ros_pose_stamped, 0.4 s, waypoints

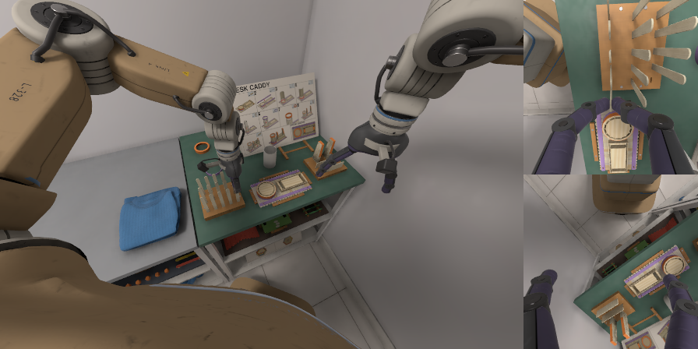R 399 -94 267, 0 0 -100, 0 100 0, 126, tips 0 -74 146, 0 74 147. L 386 216 120, 0 0 -100, 75 66 0, 0, tips 0 8 146, 0 -7 146. Base. Head 19 50. Camera 94 26 587, 61 21 -77, 32 -95 0
right_pose: {position: {x: 0.3988, y: -0.0936, z: 0.2669}, orientation: {x: 0.000, y: -1.000, z: 0.001, w: 0.001}}
right_gripper: {position: 0.1261}
right_thumb: {thumb_x: 0.0000, thumb_y: -0.0744, thumb_z: 0.1461}
right_index: {index_x: 0.0000, index_y: 0.0737, index_z: 0.1467}
left_pose: {position: {x: 0.3859, y: 0.2160, z: 0.1203}, orientation: {x: 0.413, y: 0.911, z: 0.001, w: 0.000}}
left_gripper: {position: 0.0000}
left_thumb: {thumb_x: 0.0000, thumb_y: 0.0080, thumb_z: 0.1459}
left_index: {index_x: 0.0000, index_y: -0.0072, index_z: 0.1463}
base: {forward: 0.0000, left: 0.0000, turn_left: 0.000}
head: {pan: 0.326, tilt: 0.872}

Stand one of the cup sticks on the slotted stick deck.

right_pose: {position: {x: 0.3987, y: -0.0935, z: 0.2670}, orientation: {x: 0.000, y: -1.000, z: 0.001, w: 0.002}}
right_index: {index_x: 0.0000, index_y: 0.0736, index_z: 0.1468}
left_pose: {position: {x: 0.3936, y: 0.2071, z: 0.1449}, orientation: {x: 0.413, y: 0.911, z: 0.001, w: 0.000}}
left_thumb: {thumb_x: 0.0000, thumb_y: -0.0025, thumb_z: 0.1405}
left_index: {index_x: 0.0000, index_y: 0.0083, index_z: 0.1389}
base: {forward: -0.0001, left: 0.0001, turn_left: 0.000}
head: {pan: 0.328, tilt: 0.873}
